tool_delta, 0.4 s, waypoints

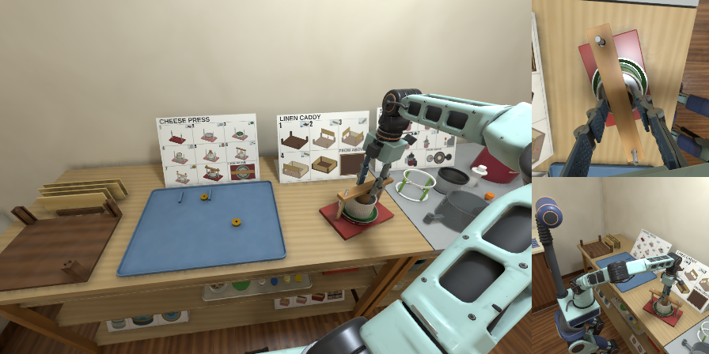R 348 474 533, 0 100 -1, 43 -1 -90, 46. Base. Head -7 40. Camera 631, 0 64 77, 100 0 0

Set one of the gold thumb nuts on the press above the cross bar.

R498499479500500496500
